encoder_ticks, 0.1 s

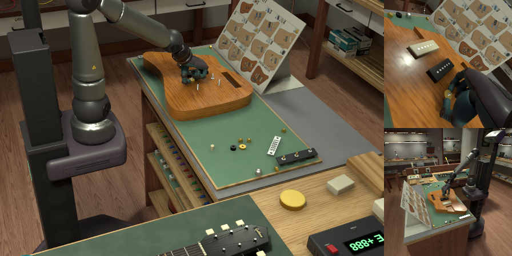R joints -46 2 -36 124 -160 -19 155, 453 110 913, 0 0 -100, 94 33 0, 7, tips 18 32 106, 18 63 108, 6 44 66, -10 42 59, -22 40 53. Torso joints 558. Base. Camera -184 -1321 1831, 33 74 -58, 92 -39 2
1522,2073,1642,3454,225,1832,3814,7,18,32,106,18,63,108,6,44,66,-10,42,59,-22,40,53,558,0,0,2048

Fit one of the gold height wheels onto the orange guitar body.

1286,2080,1420,3458,185,1838,3886,3,18,33,105,19,59,107,6,44,66,-10,42,60,-21,40,53,558,0,0,2048
